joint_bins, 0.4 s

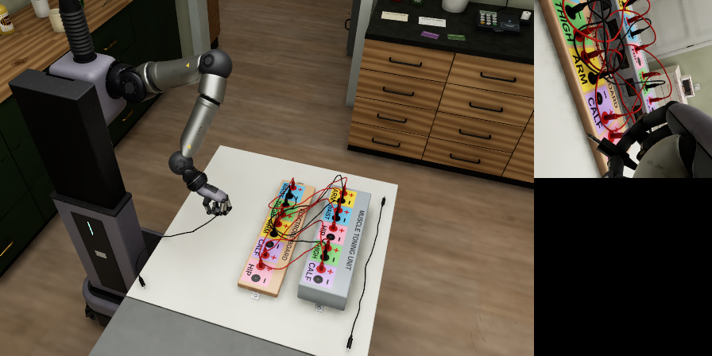R joints -20 118 61 128 -39 64 21, -131 -500 129, -31 -14 -94, 22 -97 7, 1, tips 15 29 90, 16 47 91, 5 38 53, -9 36 47. Torso joints 824. Base. Camera -954 -944 1185, 68 24 -69, 34 -94 1

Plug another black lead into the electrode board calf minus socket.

103 136 178 110 198 93 57 0 128 128 128 128 128 128 128 128 128 128 128 128 128 128 128 128
